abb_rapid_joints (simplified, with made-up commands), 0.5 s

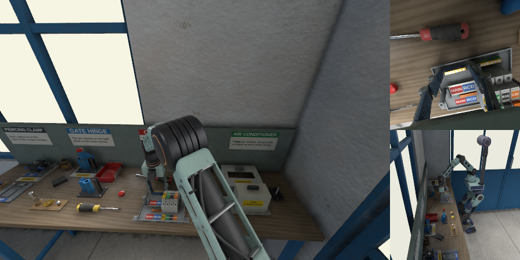R joints -37 43 -6 83 5 54 33, 509 314 895, 0 0 -100, -5 -100 0, 69. Torso joints 340. Base. Camera 11 133 1505, 89 -2 -47, -2 -100 0
MoveAbsJ [-37.0,43.2,-5.7,83.2,4.8,53.9,32.9], v10, fine, tool0;
g_MoveTo 68.6;
Set_torso [340.2];
Set_base [0.0,0.0,0.0];

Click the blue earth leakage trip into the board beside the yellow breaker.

MoveAbsJ [-33.4,34.8,-3.8,77.8,1.8,67.7,20.8], v300, fine, tool0;
Set_base [0.0,0.2,0.0];
